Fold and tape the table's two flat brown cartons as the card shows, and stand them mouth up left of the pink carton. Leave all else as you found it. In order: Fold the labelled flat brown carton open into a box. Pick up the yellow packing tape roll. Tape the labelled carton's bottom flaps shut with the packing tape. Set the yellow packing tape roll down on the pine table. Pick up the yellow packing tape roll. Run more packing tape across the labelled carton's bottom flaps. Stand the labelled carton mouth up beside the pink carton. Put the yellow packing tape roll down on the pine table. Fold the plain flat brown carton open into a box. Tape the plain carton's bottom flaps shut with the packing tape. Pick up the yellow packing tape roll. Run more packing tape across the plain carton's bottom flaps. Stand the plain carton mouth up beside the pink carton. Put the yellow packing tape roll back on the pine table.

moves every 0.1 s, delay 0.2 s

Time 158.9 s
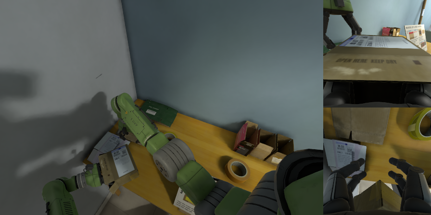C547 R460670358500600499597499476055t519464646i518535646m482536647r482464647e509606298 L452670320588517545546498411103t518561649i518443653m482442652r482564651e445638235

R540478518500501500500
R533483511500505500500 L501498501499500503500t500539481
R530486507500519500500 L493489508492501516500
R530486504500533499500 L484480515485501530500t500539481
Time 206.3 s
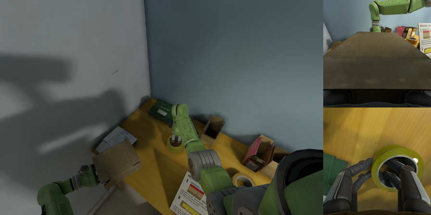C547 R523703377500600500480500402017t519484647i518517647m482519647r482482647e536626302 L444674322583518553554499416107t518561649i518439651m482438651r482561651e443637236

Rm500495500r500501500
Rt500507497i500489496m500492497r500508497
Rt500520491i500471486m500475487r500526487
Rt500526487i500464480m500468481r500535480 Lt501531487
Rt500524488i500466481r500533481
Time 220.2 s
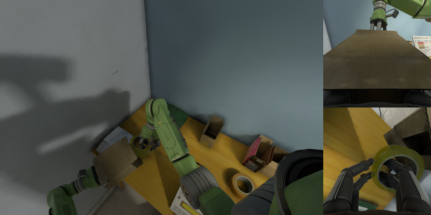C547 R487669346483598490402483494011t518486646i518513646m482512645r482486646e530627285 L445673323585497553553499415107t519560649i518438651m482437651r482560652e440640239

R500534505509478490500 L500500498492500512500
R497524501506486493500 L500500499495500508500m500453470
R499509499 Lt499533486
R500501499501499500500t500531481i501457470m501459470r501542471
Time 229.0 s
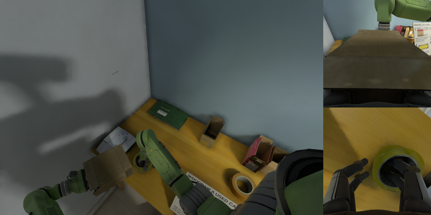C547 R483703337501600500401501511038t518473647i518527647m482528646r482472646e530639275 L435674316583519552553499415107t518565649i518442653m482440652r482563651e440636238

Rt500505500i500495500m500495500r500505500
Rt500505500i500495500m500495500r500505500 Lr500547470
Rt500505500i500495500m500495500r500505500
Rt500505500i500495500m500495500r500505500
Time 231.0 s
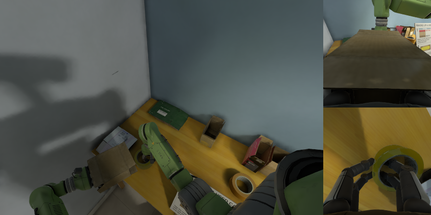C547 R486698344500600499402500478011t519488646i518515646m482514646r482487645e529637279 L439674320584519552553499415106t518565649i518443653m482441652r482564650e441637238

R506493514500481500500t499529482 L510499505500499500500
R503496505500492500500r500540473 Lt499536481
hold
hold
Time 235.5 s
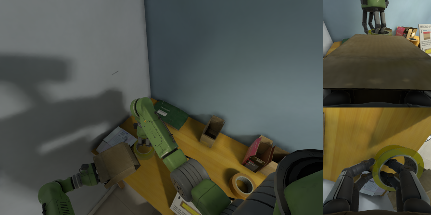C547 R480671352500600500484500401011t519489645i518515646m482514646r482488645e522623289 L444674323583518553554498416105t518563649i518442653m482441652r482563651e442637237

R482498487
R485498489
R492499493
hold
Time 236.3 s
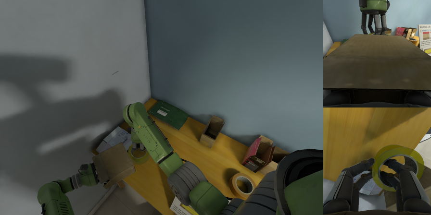C547 R474672347500600500483500401010t519488645i518515646m482514645r482487645e520624287 L444674323583517553554499416106t518564649i518442653m482441652r482564651e442637237

R484499495500452500500
R485499493500454500500
R487498494500463501500
R490498497500474501500
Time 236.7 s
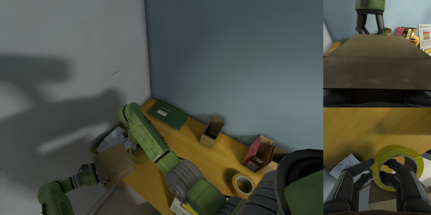C547 R467672346500600500547500412010t519488645i518515646m482514646r482488645e517620288 L444674323583518552553499416106t518564649i518443653m482441652r482564651e442637238

R490498506500486501500
R489499514
R494498513t499529483i501457470m501458470r501539474
R501498507500502500500 L501500500503500502500
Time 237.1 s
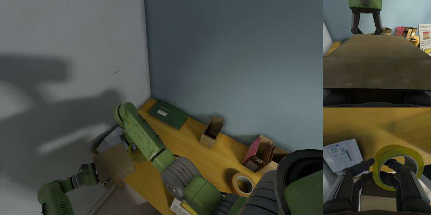C547 R463672348500600500568500426010t519488645i518515646m482514646r482488645e514619290 L444674323583518553554499416106t518564649i518442653m482441652r482563651e442637238

R505498508500512500500 L498501503519500512500
R505499512500522500500 L495503506536500523500
R505498515500527500500 L493504509544500528500
R505499514500528500500 L492503511545500529500
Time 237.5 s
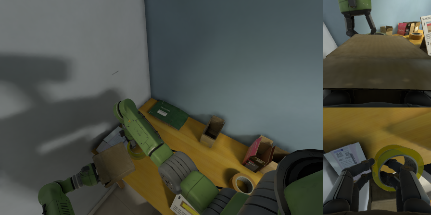C547 R463672354500600500554500416011t518488645i518515646m482514646r482488645e512617294 L443675325580517558551531420106t518564649i518442653m482441652r482563651e443639236

R504499513500528500500 L491503511545500529500
R505499512501528500500 L490502511545500528500
R506498511501527500500 L490500511545500528500
R506499509500525500500 L490499511542500527500
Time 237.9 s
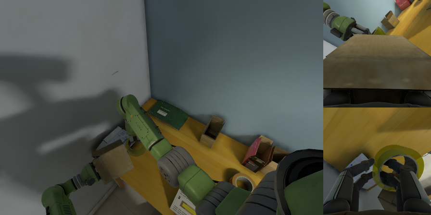C547 R464672359500600499520500402011t518488645i518515646m482514646r482488645e512617297 L439677330575510566528585455106t518564649i518442653m482441652r482563651e443642237

R504499506500516500500 L494499506526499517500
L498498502510499506500
hold
hold
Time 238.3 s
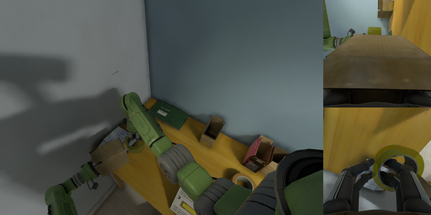C547 R466672362499600500490500400011t518488645i518515646m482514646r482488645e512617300 L436677334573500569499600501106t518565649i518442653m482441652r482564651e439644240

L501499498
hold
hold
R503499501 L500499500506501504500
R505498502 L500498500512501507500
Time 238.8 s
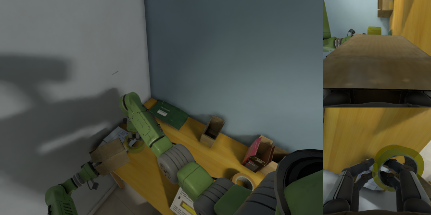C547 R466672362499600500491500400011t518488645i518515646m482514646r482488645e512617300 L436676334573500569499600501106t518565649i518442653m482441652r482564651e439644241

R506498503500499500500 L500498500513500508500
R506499503500497500500 L500498500512500507500t500535481
L501499499507501504500
hold
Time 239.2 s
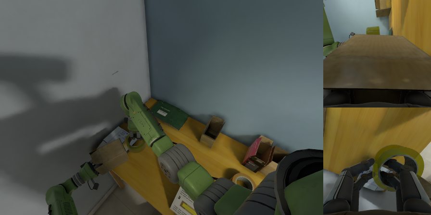C547 R467672363499600500492500400011t518488645i518515646m482514646r482488645e512617300 L435676334573497568490598514106t518565649i518442653m482441652r482564651e438644242

L501499498501500500500
Lt500537481
Lt500538481
R502499499 L501499498497501498500
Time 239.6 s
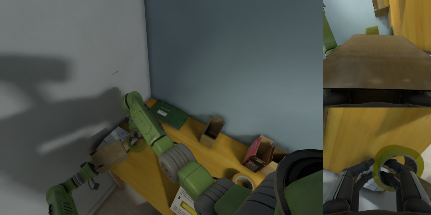C547 R468672364499600500494500400011t518488645i518515646m482514646r482488645e513617300 L435676334573496568487597521104t518563649i518443653m482441652r482564650e438644242

R506499497500504500500 L504498495483501489500
R510499494500508500500 L507496491468500479500
R512498492500509500500 L509496488461500475500
R512498492500509500500 L509496488460500474500
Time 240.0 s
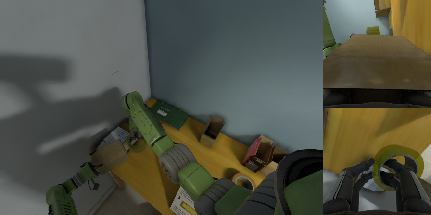C547 R469672363499600500490500400011t518488645i518515646m482514646r482488645e514618299 L437676333573500568498600503107t518565649i518443653m482441652r482564651e441644239

R512499493500509500500 L509496489460500473500
R512500493499509499500 L508497490460500473500t500535481
R511499493499509499500 L508497490460501474500
R511499493500509500500 L508497489460501474500
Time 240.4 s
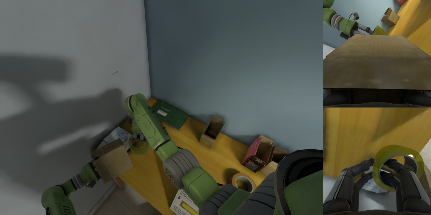C547 R474672360499600501477500403011t518488645i518515646m482514646r482488645e517621296 L440675329575512565535577446107t518565649i518442653m482441652r482564651e444642236

R511499492500509500500i501457470m501457469r501539474 L508497489460500474500
R511499492499508500500 L508497490462500476500
R507499495499505500500 L505498494477501485500
L502499498492500494500
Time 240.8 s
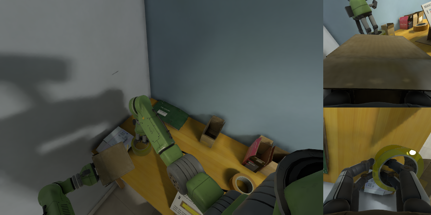C547 R478672357500600500465500406011t518488645i518515646m482514646r482488645e520623293 L443674324581518556554515417105t518564649i518443653m482441652r482564651e443639236

L501499500499500499500
hold
Lt500537481
R502498498500501500500
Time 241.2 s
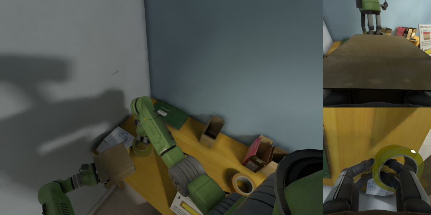C547 R479672357500600500462500408011t518488645i518515646m482514646r482488645e520623293 L444674323583518553554498416105t518564649i518443653m482441652r482564651e443638237

R516498485500512500500
R535499466500527500500
R540500449500530500500
R534499439499524500500
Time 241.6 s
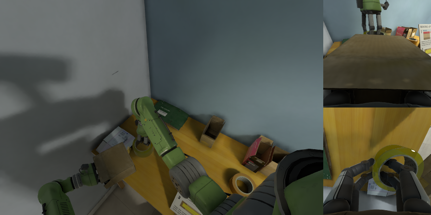C547 R484672352500600500450500413011t518488645i518515646m482514646r482488645e526627285 L444674323583518553554499416107t518565649i518443653m482441652r482564651e443638237

R519499437499515500500
R504500438 Lt501535481
R487500446
R474500455e506498486
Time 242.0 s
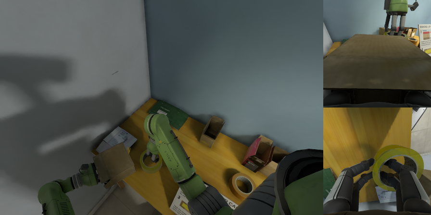C547 R495671327499600501426500432011t518488645i518515646m482514646r482488645e538632264 L444674324583518553554499416107t518565649i518443653m482441652r482564651e442638238

R465500465e497494497 Le500499500
R462500475e489496505
R468500488e485499509
R480499500
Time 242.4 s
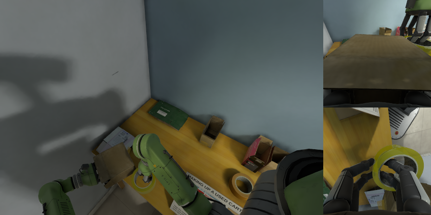C547 R483672310501600501426501433011t518488645i518515646m482514646r482488645e538632261 L444675324583518553554499416105t518564649i518443653m482441652r482564651e442639238

R490498504
hold
hold
R503498502
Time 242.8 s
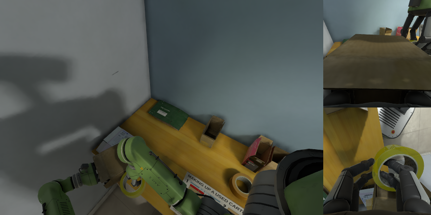C547 R476672309501600500426501432011t518488646i518515646m482514646r482488645e534631263 L444674324583518553554499416105t518564649i518443653m482441652r482564651e443639238

R506498504 Lt500537481
R510499507t500529483i501457470m501457469r501538475
R514499509
R515499510
